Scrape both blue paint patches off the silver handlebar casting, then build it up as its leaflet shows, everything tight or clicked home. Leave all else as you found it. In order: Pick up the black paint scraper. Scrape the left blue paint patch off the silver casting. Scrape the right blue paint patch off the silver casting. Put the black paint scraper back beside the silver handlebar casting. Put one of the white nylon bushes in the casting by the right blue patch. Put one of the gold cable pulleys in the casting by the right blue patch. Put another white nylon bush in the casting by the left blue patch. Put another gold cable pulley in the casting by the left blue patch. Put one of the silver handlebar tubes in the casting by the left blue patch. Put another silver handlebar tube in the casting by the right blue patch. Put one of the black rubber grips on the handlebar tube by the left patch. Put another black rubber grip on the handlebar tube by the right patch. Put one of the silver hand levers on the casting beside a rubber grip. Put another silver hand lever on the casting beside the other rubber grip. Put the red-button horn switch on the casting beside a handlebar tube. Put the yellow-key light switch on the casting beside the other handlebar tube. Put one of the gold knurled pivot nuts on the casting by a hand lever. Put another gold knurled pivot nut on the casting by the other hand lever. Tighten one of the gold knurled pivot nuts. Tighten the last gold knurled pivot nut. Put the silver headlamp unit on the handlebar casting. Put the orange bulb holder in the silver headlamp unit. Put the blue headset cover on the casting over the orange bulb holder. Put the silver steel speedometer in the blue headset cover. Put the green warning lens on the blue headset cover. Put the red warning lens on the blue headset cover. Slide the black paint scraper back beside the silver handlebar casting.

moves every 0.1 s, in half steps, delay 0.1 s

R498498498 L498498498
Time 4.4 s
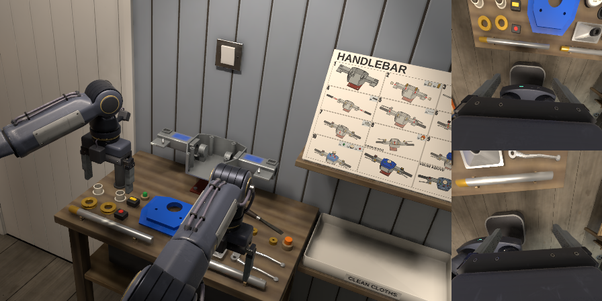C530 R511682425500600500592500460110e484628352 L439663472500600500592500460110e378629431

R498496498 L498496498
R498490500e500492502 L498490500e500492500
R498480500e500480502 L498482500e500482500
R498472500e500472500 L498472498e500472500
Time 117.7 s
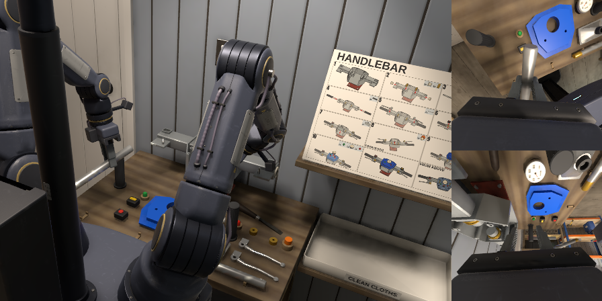C530 R507672506446579528459505409040e514568440 L430672516525597492567477429021e387561471

R531536395487496488500e503486476 L472478581488444466500
R531538395487498490500e505490478 L471486587488444464500
R531540397489500489500e510494481 L470490593488444464500
R530542401491500489500e514496484 L470498595488444466500
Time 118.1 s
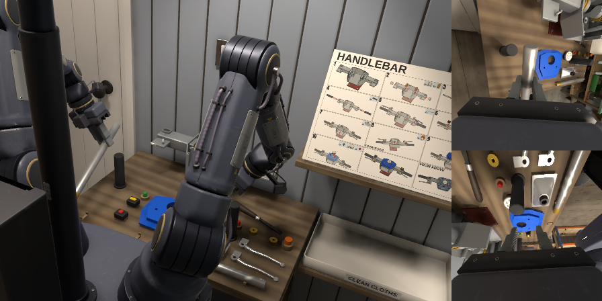C530 R513679486451585521461501408040e515566436 L425669533549587498580455460021e384565477

R533544399491500491500 L467504603488444466500
R530546401493500491500 L467512607488446466500
R530548407495500491500 L469516605490448471500
R526548417497502494500 L469522609489446472500
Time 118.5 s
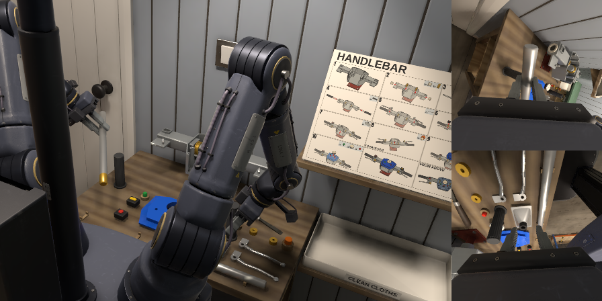C530 R520689466458589516461498408040e520566432 L417670555567573515574433498021e380573489

R520546436499502496500 L473526607491448475500
R511548459500502498500 L473530605491448477500
R507548477502502498500 L475532602491448477500e500558548
R503530488 L481530588490450481500
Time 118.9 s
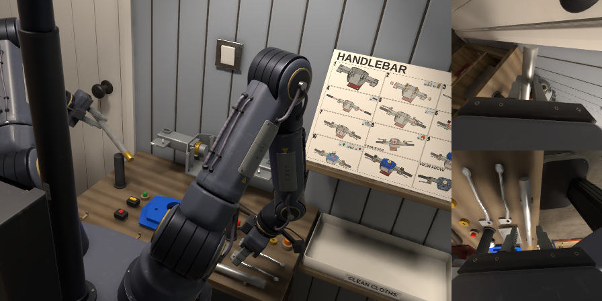C530 R524701451461591517459499409040e533573433 L409677583568560541550420533021e377589503

R500510496 L490526569492452485500
L505516539494458487500
R500498498 L523506507495472489500
L523500495497486496500
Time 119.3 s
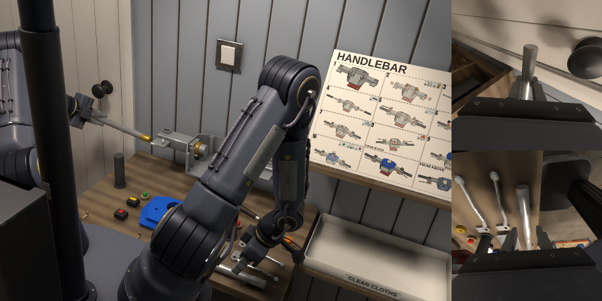C530 R524704451461591517459500409040e534574434 L407682595559556558529418549021e378593506

hold
hold
L502498496500500498500
hold
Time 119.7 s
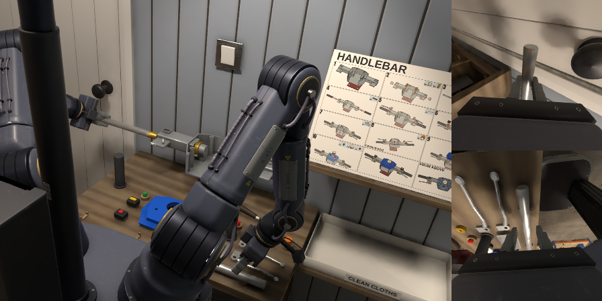C530 R524704450462591517459500409040e534574434 L410682595556556561524418552021e378592505

hold
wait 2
R500500500 L500496496
hold
hold
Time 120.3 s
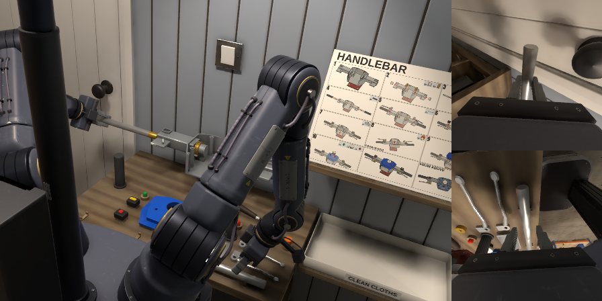C530 R524704451462591517459500409040e534574434 L410682595556556561524418552021e378592505

hold
R502518496 L500496498
R507536495
R506542497
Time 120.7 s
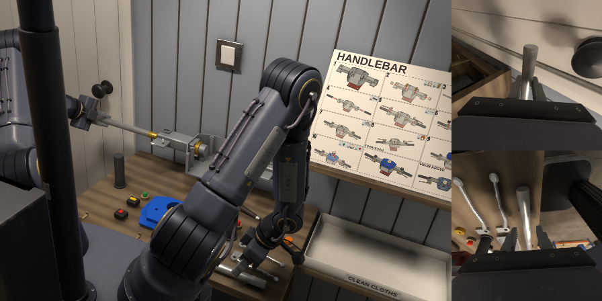C530 R525708450461591517459500409040e537577436 L410682595556556561524418552021e378592505

R502540496
R500526496 L500496496500500498500
R500510498500500500460
R500502500
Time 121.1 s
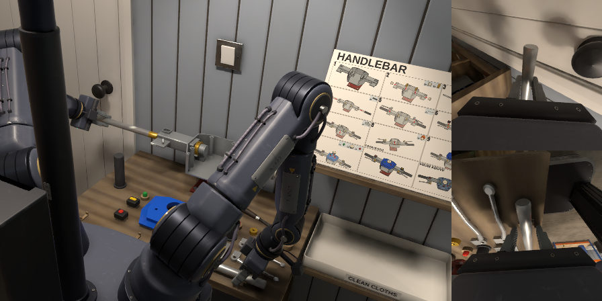C530 R525714450461591517459500409040e542582438 L410682595556555561524418552021e378592505

hold
R500500498
hold
hold
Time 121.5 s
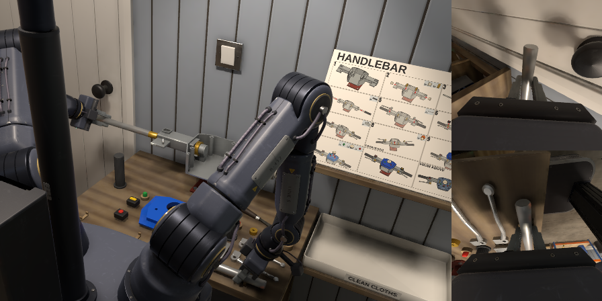C530 R525714450461591517459499409021e542583438 L410682595556555561524418552021e378592505

R500496498
R500474498 L506496497
R500450498502500498500 L513494494
R504442500508500497500 L517494490
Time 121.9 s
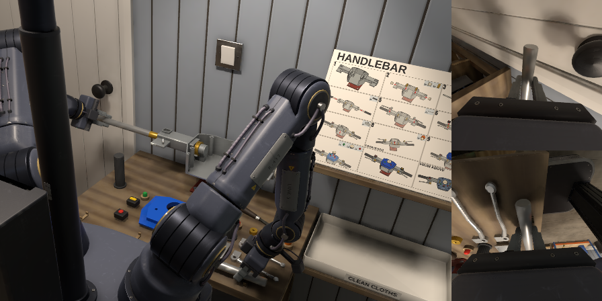C530 R525710450462591517459500409021e540581438 L411682595556555561524418552021e378592505

R514444502515500496500 L517496490
R537452507521498494500
R561460510525498491500e506482450 L504498497
R587464515528500489500e514492455
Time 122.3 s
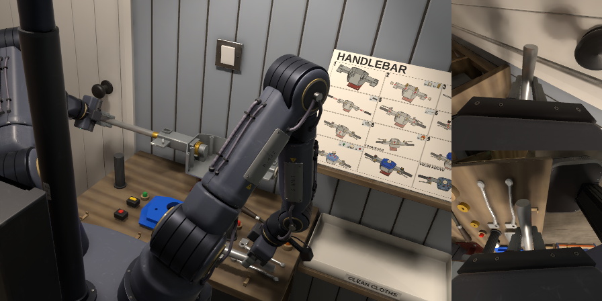C530 R531699452466590528460513409021e536571426 L414682594556555561524418552021e379591505

R602464521530500488500e519500460
R612466524532500488500
R612468526530500488500
R611470530530500486500
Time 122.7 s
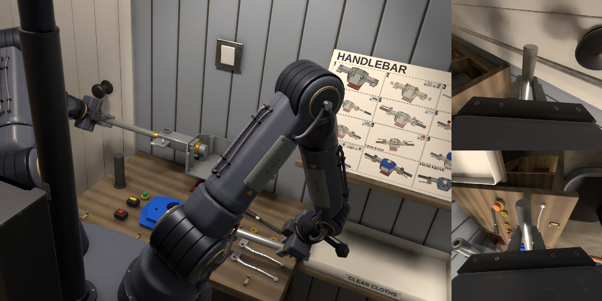C530 R557691457475583549463539416021e541571417 L414682594556555561524418552021e379591505

R608472535532500486500
R610474544532502486500
R607474551534502486500
R601476563536500484500
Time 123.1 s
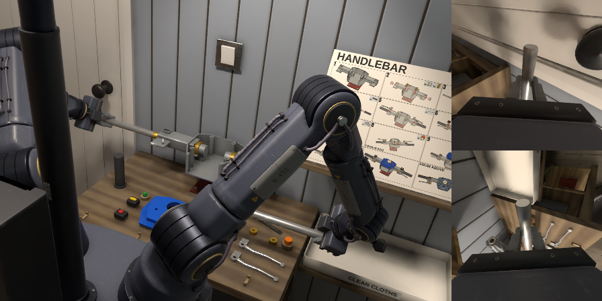C530 R578686466483574565468558426021e547576416 L414682594556555561524418552021e379591505

R594480570538500483500
R585482579540502483500
R576486588540502483500e546566520
R567490597542502483500e545576526
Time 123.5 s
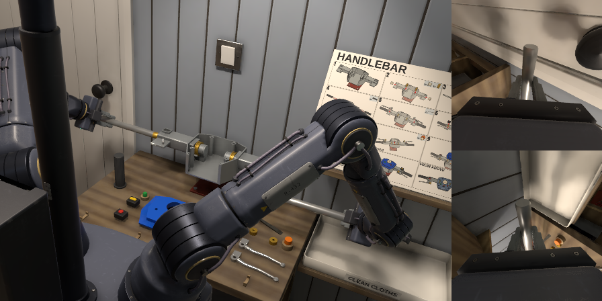C530 R601682485492551586478583449021e560590418 L414682594556555561524418552021e379591505

R551494597542502483500
R532496583540502483500
R510496566536502486500
R484494548528500489500
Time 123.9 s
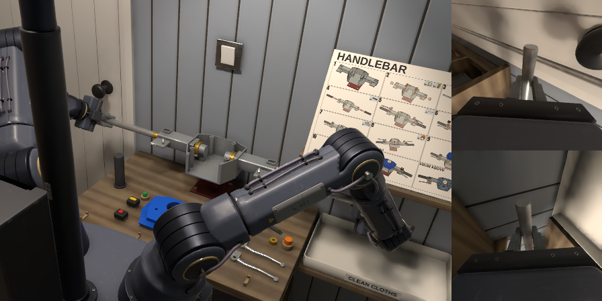C530 R609682503498524597489596475021e567606422 L414682594556555561524418552021e379591505

R468496532519500492500
R474496517510500497500
hold
R496496500
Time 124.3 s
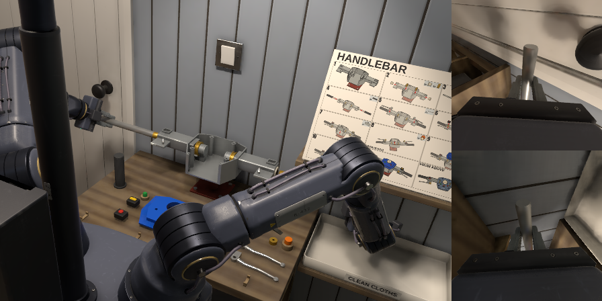C530 R605681507499516599493598484021e568608422 L414682594556555561524418552021e379591505

hold
hold
R498498500502500502500
hold
R498498498
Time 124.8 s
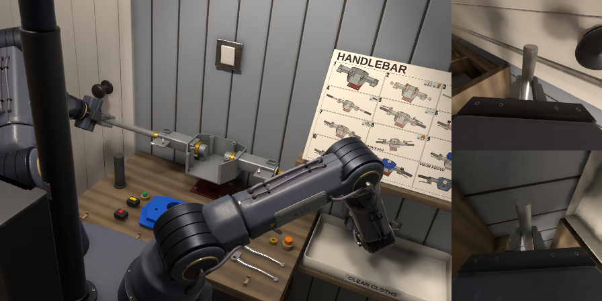C530 R604681508498516599493598484021e568608423 L414682594556555561524418552021e379591505

hold
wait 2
R494496499 L524498485
R490496503 L554498474
R485496506 L566496470
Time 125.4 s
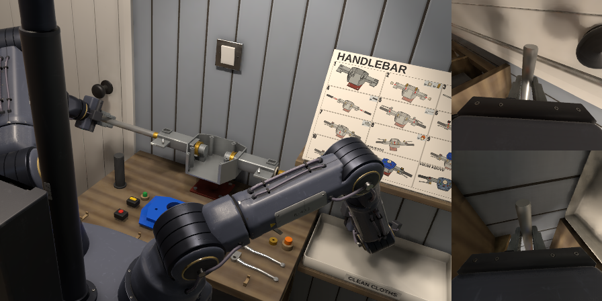C530 R604681508498516599493598484021e568608423 L418682592556555561524418552021e379590504

R483496506 L564496468
R488496503 L564496468
L562498469
L564498468
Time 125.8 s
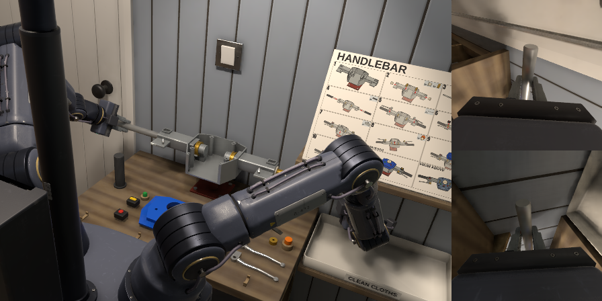C530 R601681509498516599493598484021e567607423 L431682586556555561524418552021e382588504

L562498469
L547498476
R498498498 L532498482
L526498485
